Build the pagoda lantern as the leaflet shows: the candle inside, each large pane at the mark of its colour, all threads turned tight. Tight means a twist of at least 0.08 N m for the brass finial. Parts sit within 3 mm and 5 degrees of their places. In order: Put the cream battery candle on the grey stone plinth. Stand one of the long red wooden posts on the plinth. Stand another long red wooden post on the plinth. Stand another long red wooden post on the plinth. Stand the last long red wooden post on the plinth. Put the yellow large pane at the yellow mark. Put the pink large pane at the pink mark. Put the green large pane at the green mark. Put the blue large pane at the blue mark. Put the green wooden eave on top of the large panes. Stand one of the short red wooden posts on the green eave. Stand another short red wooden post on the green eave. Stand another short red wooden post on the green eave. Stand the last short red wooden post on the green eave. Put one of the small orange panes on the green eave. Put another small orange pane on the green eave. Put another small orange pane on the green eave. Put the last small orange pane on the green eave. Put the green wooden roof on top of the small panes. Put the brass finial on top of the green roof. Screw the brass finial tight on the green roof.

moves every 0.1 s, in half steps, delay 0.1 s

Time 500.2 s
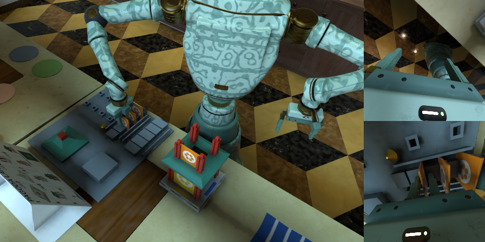C547 R449740465500600501560499580021e425645521 L614698419499600501403499524110e682639447

hold
hold
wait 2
R502480501
R502460501
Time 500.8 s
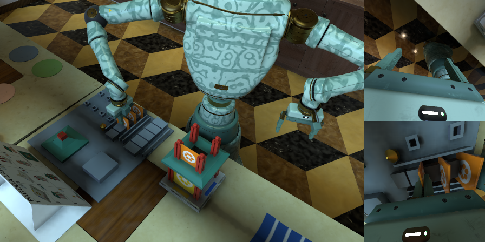C547 R449740465500600501560499580003e425645521 L614698419499600501403499524110e682639447

R503438499
R507422497
R519410486
R532406478
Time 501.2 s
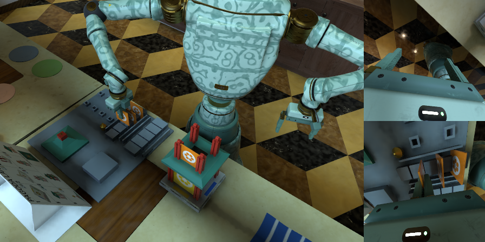C547 R449728465500600500560500580003e424640525 L614698419499600501403499524110e682639447

R545408470
R555412463e499488456
R561418457
R565424455
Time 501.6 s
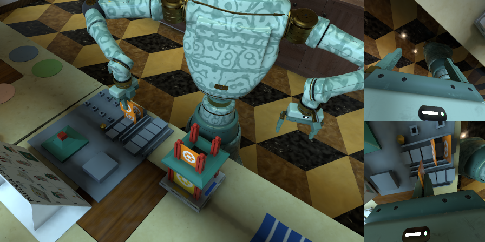C547 R458709459500600500560500580003e424637521 L614698419499600500403499524110e682639447

R569430453
R573432451
R574436449
R575438448
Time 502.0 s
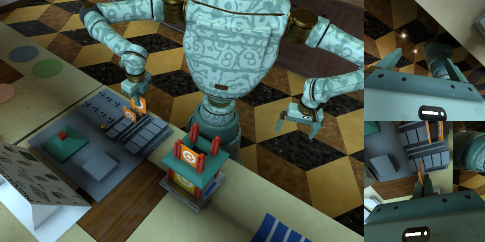C547 R474692448500600501560500580003e427634500 L614698419499600500403499524110e682639447

R577442449
R578446447
R579448445
R579450445
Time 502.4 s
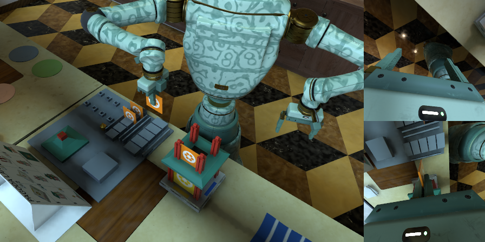C547 R490680436499600501560500580003e436627480 L614698419499600500403499524110e682639447

R582454445
R583458443498500499500
R583462443
R583466441
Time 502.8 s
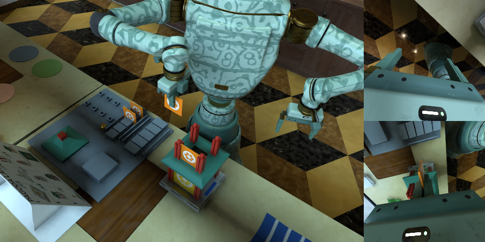C547 R505671426499600501561500580003e446621468 L614698419499600500403499524110e682639447

R585472440
R584482442
R573498448
R557514459
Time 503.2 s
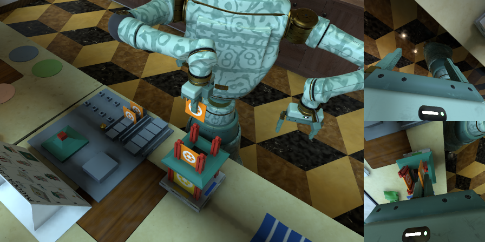C547 R523665413499600501561500580003e464616455 L614698419499600500403499524110e682639447

R533524477
R514524490
R501516496
hold
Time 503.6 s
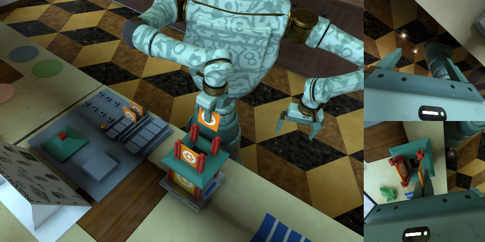C547 R532669408499600501560500580003e473618450 L614698419499600501403499524110e682639447

R500500500
hold
hold
R499504502
R497508501
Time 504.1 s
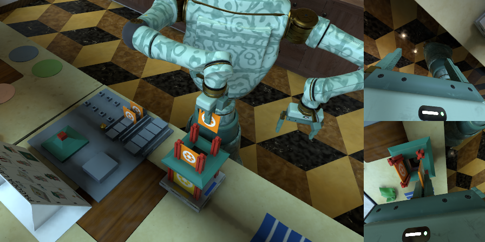C547 R532670407499600500560500580003e473619450 L614698419499600501403499524110e682639447

R497510501
R497510501
R499510502
R500510500
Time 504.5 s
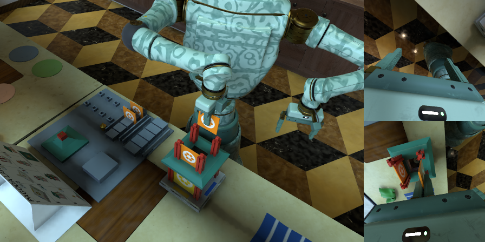C547 R531672407499600500560500580003e473620450 L614698419499600501403499524110e682639447

R500510500
R499510502
R499510502e498516499
R499510502
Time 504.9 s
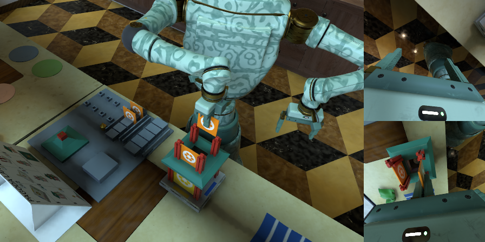C547 R531674407499600500560500580003e473622450 L614698419499600501403499524110e682639447

R500510500
R500510500
R502510501
R499510502
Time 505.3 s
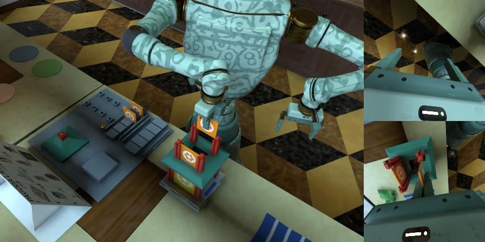C547 R531677407499600500560500580003e473624450 L614698419499600501403499524110e682639447

R499506502
hold
hold
hold
hold
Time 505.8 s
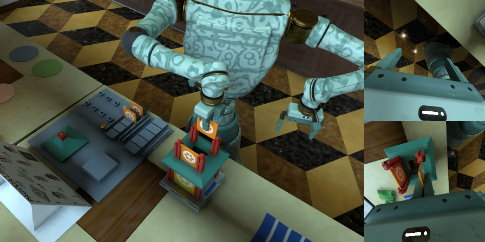C547 R531678407499600500560500580003e472625450 L614698419499600501403499524110e682639447

hold
R501498503
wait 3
R500514500
R500534500
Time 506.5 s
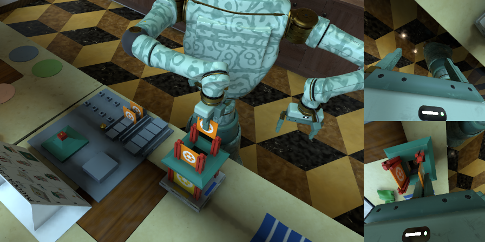C547 R531678407499600500560500580003e472625450 L614698419499600501403499524110e682639447

R499556502
R499566502
R499564502
R500550500
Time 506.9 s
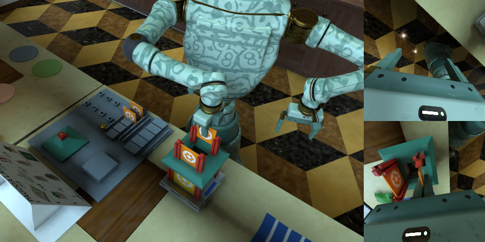C547 R531689407499600501560500580003e472632450 L614698419499600501403499524110e682639447

R500530500
R501514503500502500518
hold
hold
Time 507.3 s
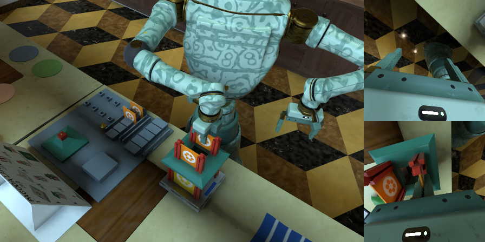C547 R531696407499600501561500579007e472637450 L614698419499600501403499524110e682639447

hold
hold
hold
R500482500
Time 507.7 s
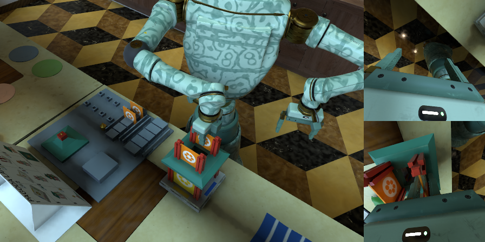C547 R531696408500600501561500579021e472637450 L614698419499600501403499524110e682639447

R500460500
R500438500
R498422503
R488412514
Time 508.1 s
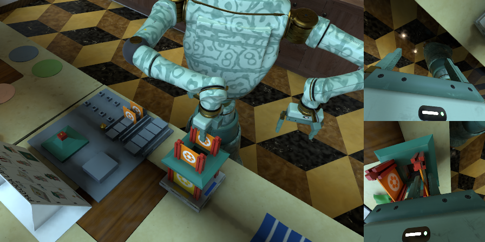C547 R531687407500600500561500579021e472629450 L614698419499600501403499524110e682639447

R472414527
R449446545500498500500
R431480561
R422512570
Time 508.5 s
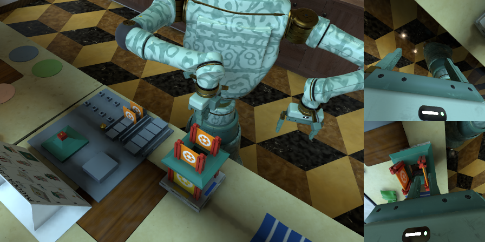C547 R525673412499600500561501579021e465621454 L614698419499600501403499524110e682639447

R424528571e420526556
R426540568e425534560
R427546566
R427552566
